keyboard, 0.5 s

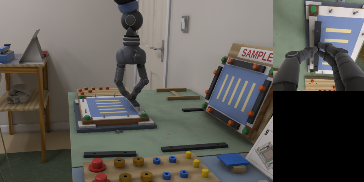R -16 255 1041, 0 100 0, -97 0 -23, 0, tips 0 -14 176, 15 7 177, -15 7 177. Base. Camera 339, 1 23 97, 100 -3 0

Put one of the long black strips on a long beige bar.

> d16 f6 w7
